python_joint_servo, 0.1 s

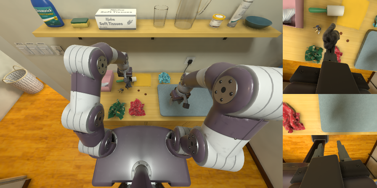R joints 8 -12 28 125 0 38 -18, 300 -220 1124, 0 0 -100, 18 -98 0, 46. L joints -11 20 16 94 -3 40 13, 497 111 1126, 17 -1 -99, 0 -100 1, 2. Torso joints 815. Base. Head 0 57. Camera 11 1 1677, 54 0 -84, 0 -100 0
right.servo_j([0.131, -0.209, 0.489, 2.186, -0.004, 0.670, -0.309])
right.gripper.move(0.046)
left.servo_j([-0.192, 0.351, 0.278, 1.644, -0.044, 0.698, 0.224])
left.gripper.move(0.002)
torso.move(0.815)
base.move(0.000, 0.000, 0.000)
head.move(0.001, 1.000)

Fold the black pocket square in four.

right.servo_j([0.132, -0.208, 0.489, 2.186, -0.003, 0.670, -0.310])
left.servo_j([-0.193, 0.351, 0.278, 1.644, -0.045, 0.699, 0.225])
left.gripper.move(0.004)
base.move(0.004, 0.060, 0.000)
